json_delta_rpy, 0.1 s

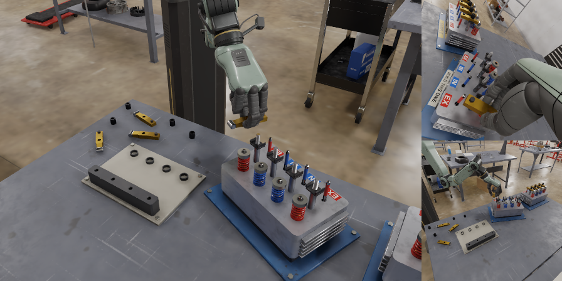R 618 -255 217, 3 0 -100, 99 -15 3, 15, tips 19 38 149, 31 71 151, 8 72 150, -13 51 68. Base. Camera 1205 -687 703, -69 39 -61, 50 87 -1

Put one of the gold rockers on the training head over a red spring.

{"arm": {"position": {"x": 10.2, "y": 1.7, "z": 1.5}, "rotation": {"roll": 0.1, "pitch": 0.1, "yaw": 3.5}, "grip": 0.00}}
